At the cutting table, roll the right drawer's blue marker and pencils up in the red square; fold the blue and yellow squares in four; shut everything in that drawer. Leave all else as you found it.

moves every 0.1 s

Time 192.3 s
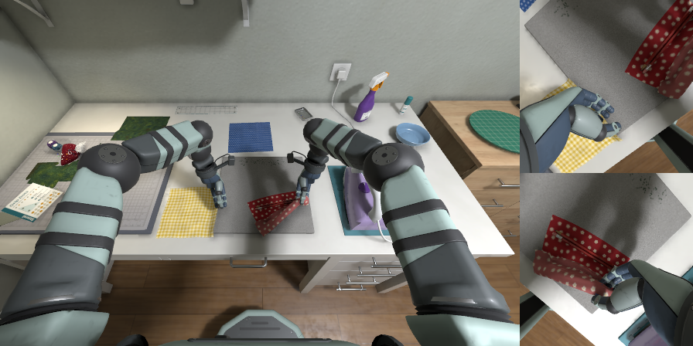C552 R531655338485558420497581559018t513524605i518555606m503555606r490555602e556573306 L467655336523558422503419441018t513476604i518445605m504445605r489445602e433573306 E500552

hold
Rt500502499
hold
hold
Ri500498499
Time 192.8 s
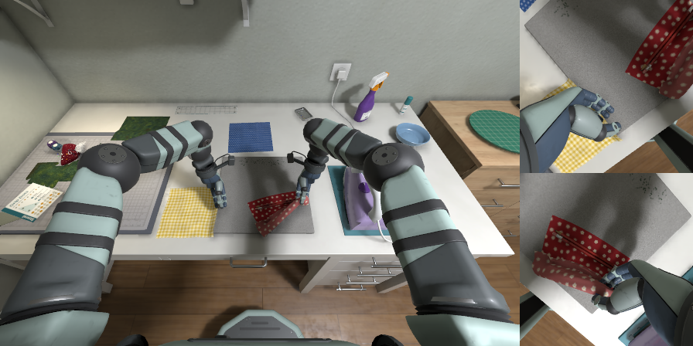C552 R531655338485558420497581559018t513524604i518555606m503555606r490555602e556573306 L467655336523558422503419441018t513476604i518445605m504445605r489445602e433573306 E500552

hold
Rt500501500
hold
hold
hold
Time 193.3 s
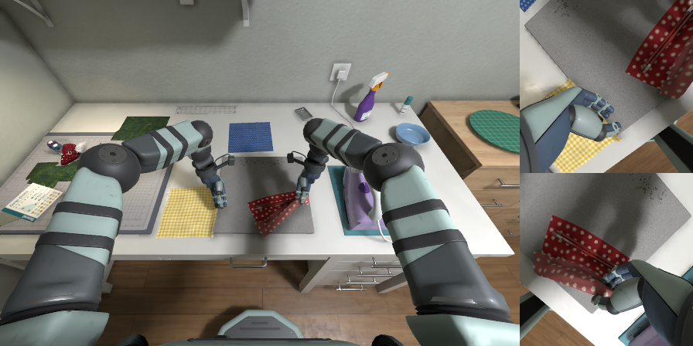C552 R531655338485558420497581559018t513524604i518555605m503555606r490555602e556573306 L467655336523558422503419441018t513476604i518445605m504445605r489445602e433573306 E500552

hold
hold
Ri499498500
Rt500502500
hold
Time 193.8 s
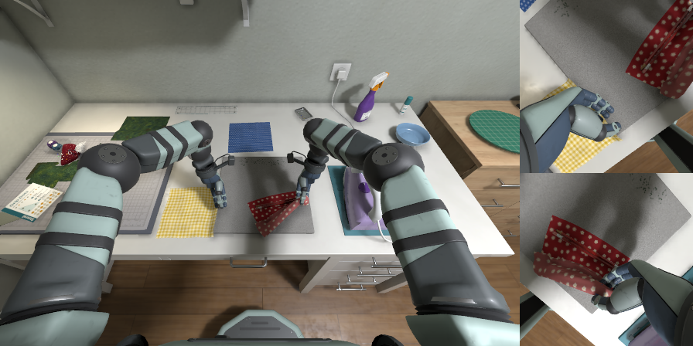C552 R531655338485558420497581559018t513524604i517555605m503555606r490555602e556573306 L467655336523558422503419441018t513476604i518445605m504445605r489445602e433573306 E500552

hold
hold
hold
Ri501498499
hold
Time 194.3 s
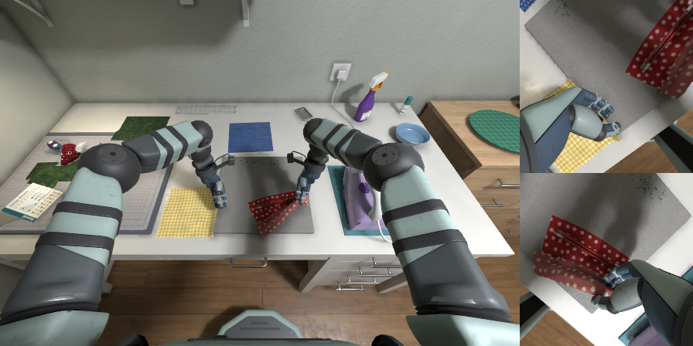C552 R531655338485558420497581559018t513524605i517555605m503555606r490555602e556573306 L467655336523558422503419441018t513476604i518445605m504445605r489445602e433573306 E500552

hold
hold
hold
hold
hold
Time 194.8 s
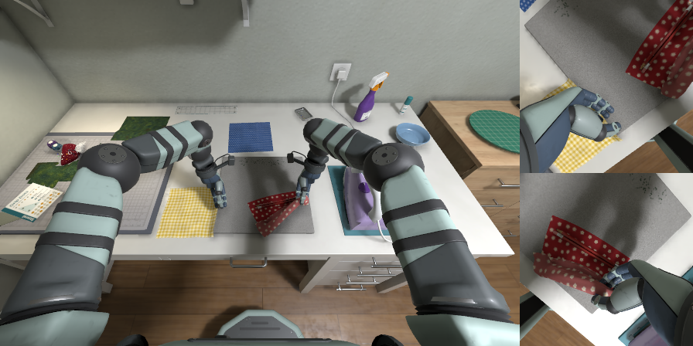C552 R531655338485558420497581559018t513524605i518555605m503555606r490555602e556573306 L467655336523558422503419441018t513476604i518445605m504445605r489445602e433573306 E500552

hold
hold
hold
hold
Ri499498500
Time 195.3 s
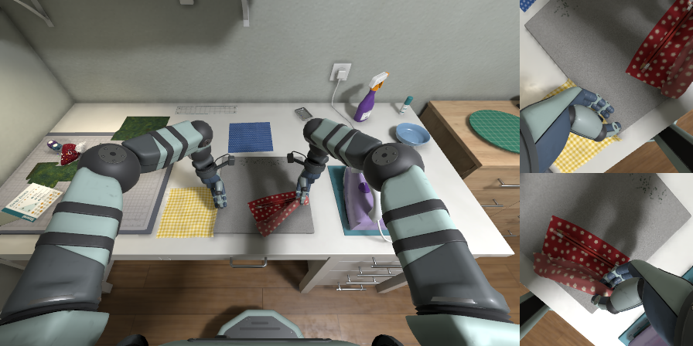C552 R531655338485558420497581559018t513524605i518555605m503555606r490555602e556573306 L467655336523558422503419441018t513476604i518445605m504445605r489445602e433573306 E500552

hold
hold
hold
hold
hold
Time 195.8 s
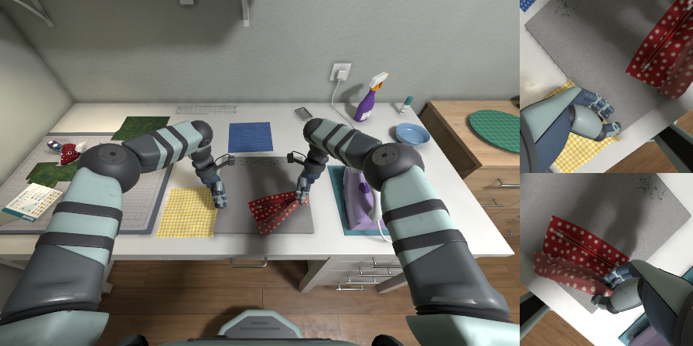C552 R531655338485558420497581559018t513524605i517555605m503555606r490555602e556573306 L467655336523558422503419441018t513476604i518445605m504445605r489445602e433573306 E500552

Ri501497500
hold
hold
Ri500498499
hold
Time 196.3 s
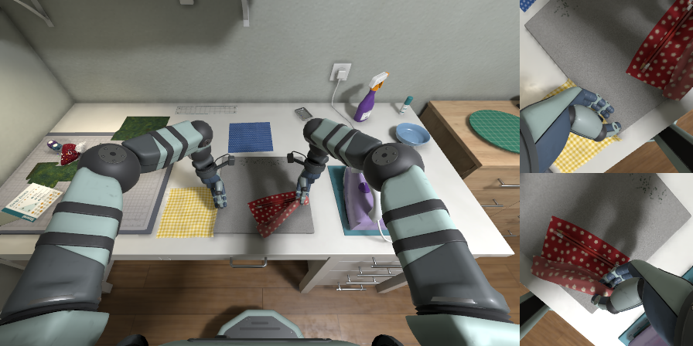C552 R531655338485558420497581559018t513524605i518554606m503555606r490555602e556573306 L467655336523558422503419441018t513476604i518445605m504445605r489445602e433573306 E500552

hold
hold
hold
hold
Ri499498499
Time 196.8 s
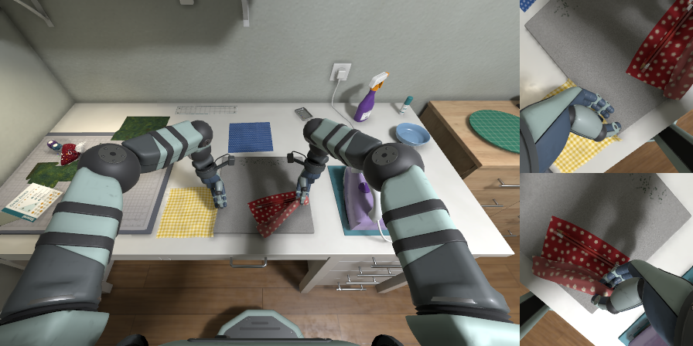C552 R531655338485558420497581559018t513524605i518554605m503555606r490555602e556573306 L467655336523558422503419441018t513476604i518445605m504445605r489445602e433573306 E500552

hold
hold
Rt500502499
hold
hold
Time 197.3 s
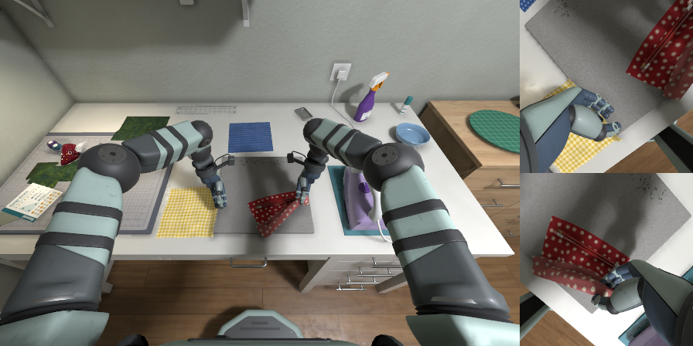C552 R531655338485558420497581559018t513524604i517554605m503555606r490555602e556573306 L467655336523558422503419441018t513476604i518445605m504445605r489445602e433573306 E500552

L502499497502500500500
L504498497504500501500i500501500m500501500r500501500
Ri501498500 L506497496507499502500t500497500i500502500
L507496496509499502500t500500501i500501500
L509497495511499503500t500498500i500502500
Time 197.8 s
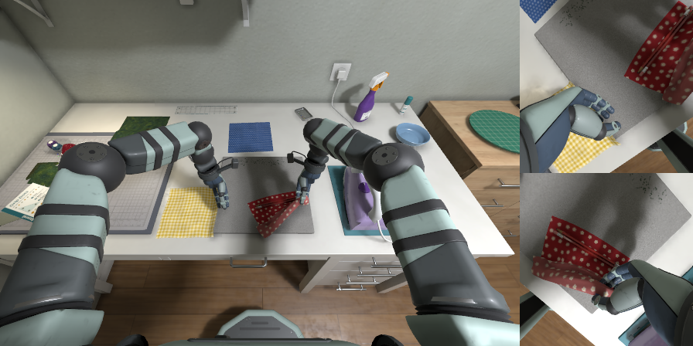C552 R531655338485558420497581559018t513524604i518554605m503555606r490555602e556573306 L469654335522567429505426433016t513475605i518447605m504446605r489446602e427571305 E500552

L511497495512500503500t500499500i500501500m500501500r500501500
L512497496512500503500t500499500
Rt500501500 L513497497513499503500
L514498496513499503500m500501500r500501500
Ri499498500 L514498496513499502500t500499500i500501500
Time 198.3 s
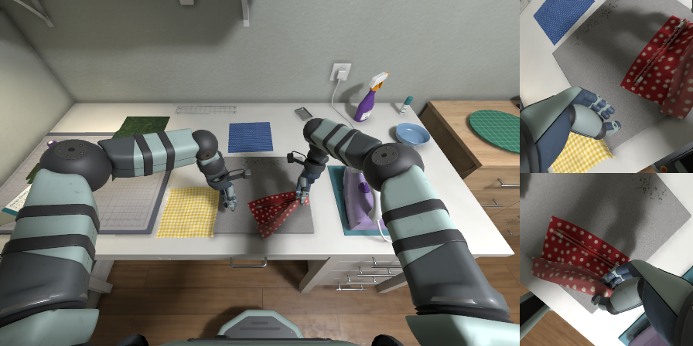C552 R531655338485558420497581559018t513524604i518554605m503555606r490555602e556573306 L475654335519581445509443419014t513474605i518448605m504447605r489447602e423568304 E500552

Ri499499500 L514498496512499503500
L514499496512499503500m500501500e506502502
L515500497512499504500r500501500
L516500497512498504500t500499500
Rt500502500 L518501497512497504500
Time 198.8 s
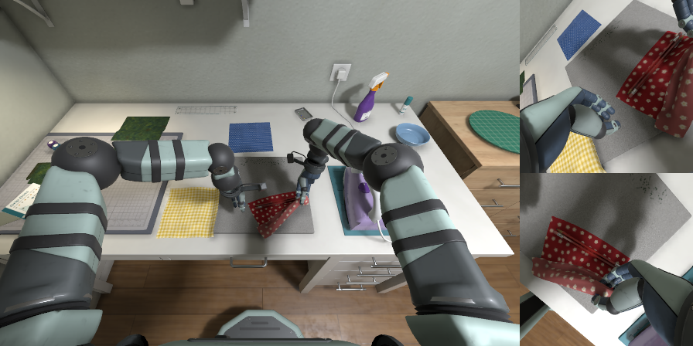C552 R531655338485558420497581559018t513524604i517555606m503555606r490555602e556573306 L484654334514593467515465407012t513473605i518448605m504448605r490448602e427568305 E500552

L519503497512497505500
L519505497511497505500
Rt500502500 L519506498511497505500i500501500m500501500r500501500
L518507498512497505500
Ri500498499 L516509497512497505500
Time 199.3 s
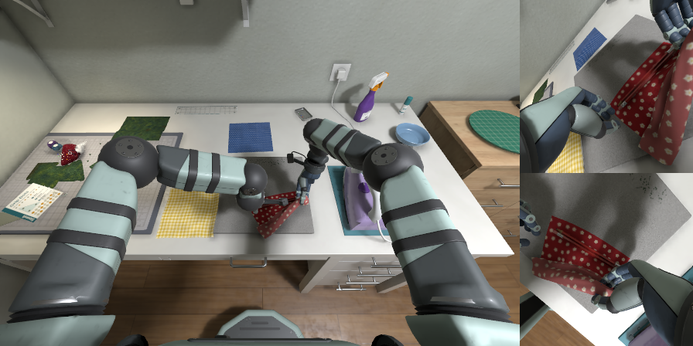C552 R531655338485558420497581559018t513524605i517555606m503555606r490555602e556573306 L493657334508599486522485404011t513472605i518449605m504449605r490449602e443569307 E500552

L514511497510498504500e535504499
L511515497507499504500e534502497
Ri501498499 L507516498505500504500e530503497
L504516499504500503500e523506497
L502511499502500502500e512508499
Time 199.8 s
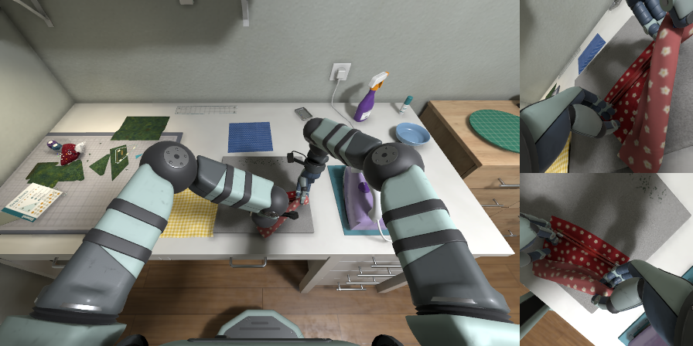C552 R531655338485558420497581559018t512524605i518555605m503555606r490555602e555573306 L498664334501600499524499403010t513472605i518449605m504449605r490449602e459571306 E500552

Le504505500
hold
Ri499498500
hold
hold
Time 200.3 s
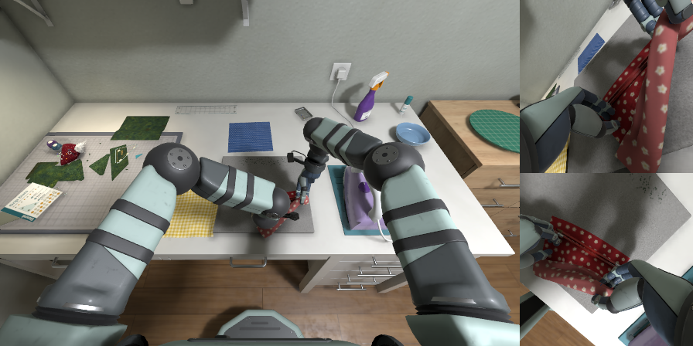C552 R531654338485558420497581559018t512524605i518555605m503555606r490555602e556573306 L498665334500600500524500403010t513472605i518449605m504449605r490449602e460572305 E500552

L499499499
L498499500
Rt500501499i500498500
hold
hold
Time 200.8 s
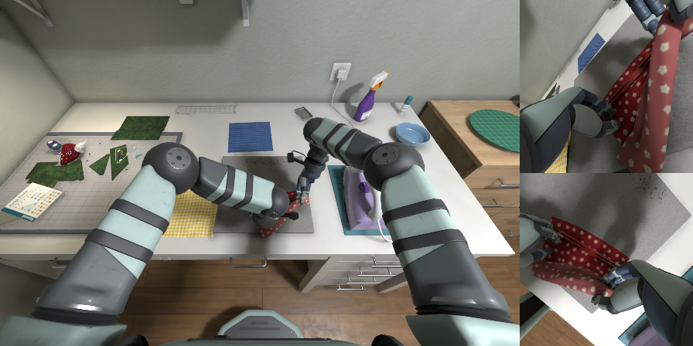C552 R531654338485558420497581559018t512524604i518554606m503555606r490555602e556573306 L498665335500600500524500403010t513472605i518449605m504449605r490449602e460572305 E500552

hold
hold
L500500499
L500501499
hold
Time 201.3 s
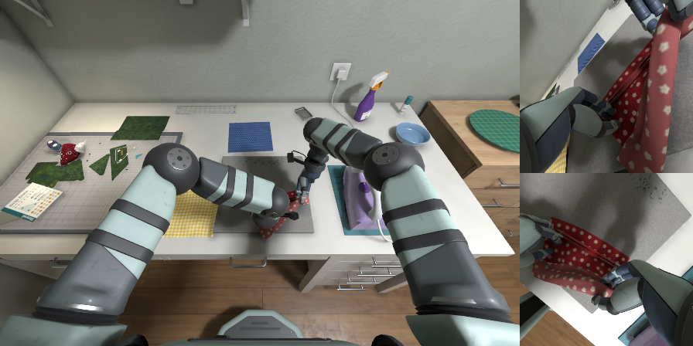C552 R531654338485558420497581559018t512524604i518554606m503555606r490555602e556573306 L498666335500600500524500403010t513472605i518449605m504449605r490449602e460572305 E500552

L499501498
hold
Rt500502500i500499499 L499501499
hold
L499501499
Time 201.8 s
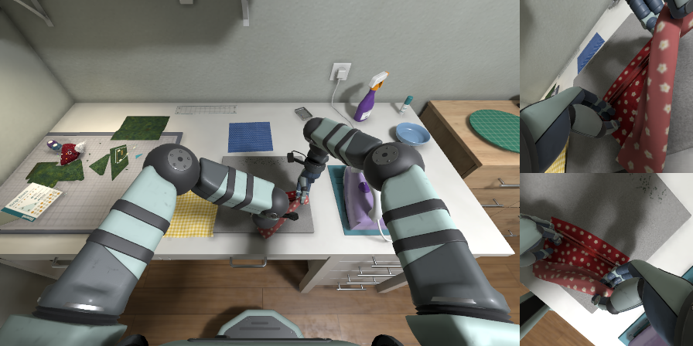C552 R531654338485558420497581559018t512524604i518555605m503555606r490555602e556573306 L498666335500600500524500403010t513472605i518450605m504449605r490449602e460572305 E500552

hold
Rt500501500 Li500499500
hold
hold
R499500498i500499500 L499501500500501500500
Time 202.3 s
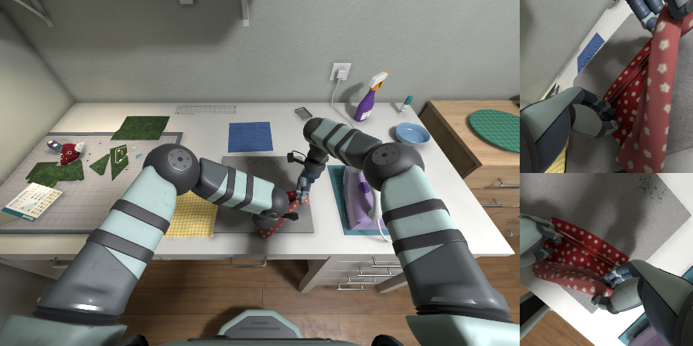C552 R531654339485558420497581559018t512524605i518555605m503555606r490555602e556573307 L498666335500600500524500403010t513472605i518450605m504449605r490449602e460572306 E500552

R497500498 L498500501500502500500
R496501497501500500500 L496500503500503500500t500499499m499500500
R495502497502500500500i500498500 L496501504501504500500
R494502497502500500500 L495501505501504500500
R494502496502500500500t501501500 L494500505500505500500t499499500
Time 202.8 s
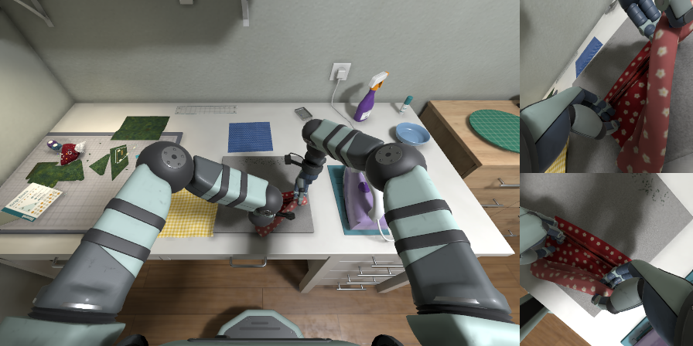C552 R529656338485560421497579561018t512524605i518555605m503555606r490555602e557573307 L497666337500600500517500402009t513472604i518451605m503450605r490449602e457571306 E500552

R493502497502500500500 L494500505500505500500t500497499i500501500r500502500
R493502497502500500500 L494500505500505500500t501491498i500503499m501502500r500505500
R493502497502500500500 L493500505500505500500t501486496i500506498m501503499
R494502496502500500500t500501500 L494500505500505500500t501489496r500504500
R494502496502500501500 L494500504500505500500t499507502i500495502m500497501r500496500
